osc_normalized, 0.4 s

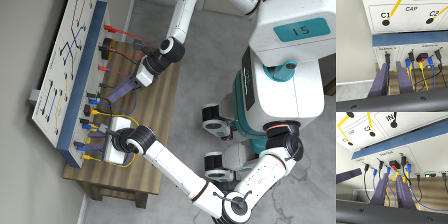R 590 54 313, 70 32 -64, -15 -81 -56, 22. L 654 207 311, 60 -21 -77, -17 -98 14, 22. Camera 503 537 1464, -7 -35 -93, -100 1 7

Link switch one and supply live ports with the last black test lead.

[-0.392, -0.380, 0.089, -0.210, 0.081, 0.016, 0.66, -0.141, 0.022, 0.044, 0.038, 0.019, -0.012, 0.66]
